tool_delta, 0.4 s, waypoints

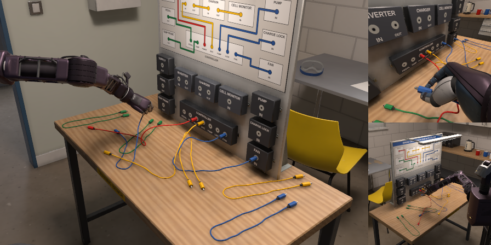R -150 623 1363, 22 76 61, 87 12 -47, 3, tips 14 27 104, 14 48 105, 6 37 53, -8 36 47, -18 35 43. Base. Camera 1568, 0 45 89, 100 0 0

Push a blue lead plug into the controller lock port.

R491453430527498514497t503522491i504479490m500500500r500500500l501499500 B500500500
